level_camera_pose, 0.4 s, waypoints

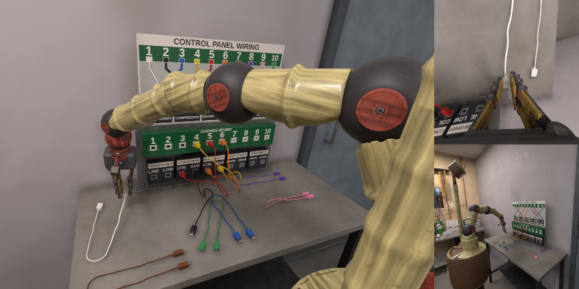R -283 521 736, -5 98 21, -98 -1 -19, 18. Base. Camera 612, 3 40 92, 100 -8 0
R429630434495598521402499481018 B500500500

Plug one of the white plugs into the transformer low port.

R456626434494598521404500471000
